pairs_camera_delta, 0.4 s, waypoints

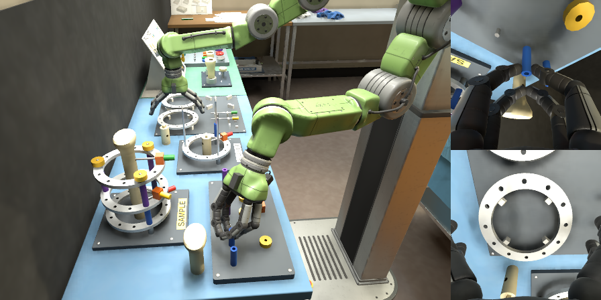R -182 -145 1190, 0 79 61, 100 -4 6, 126, tips 18 -95 132, 18 95 133, -18 94 134, -18 -96 133. L 4 173 669, -35 92 18, 69 39 -61, 9, tips 18 13 146, 18 -12 146, -18 -5 146, -18 7 146. Base. Camera 564, 0 -84 -54

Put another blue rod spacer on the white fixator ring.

R: position x=+0 y=+0 z=+0 thumb thumb_x=+0 thumb_y=+1 thumb_z=+0 index index_x=+0 index_y=+0 index_z=+0 middle middle_x=+0 middle_y=+1 middle_z=-1 ring ring_x=+0 ring_y=+0 ring_z=+0 | L: position x=+0 y=-14 z=-8 grip=-9 thumb thumb_x=+0 thumb_y=-13 thumb_z=-6 index index_x=+0 index_y=+20 index_z=-9 middle middle_x=+0 middle_y=+19 middle_z=-11 ring ring_x=+0 ring_y=-19 ring_z=-10 | base forward=+0 left=+0 turn_left=+0.0
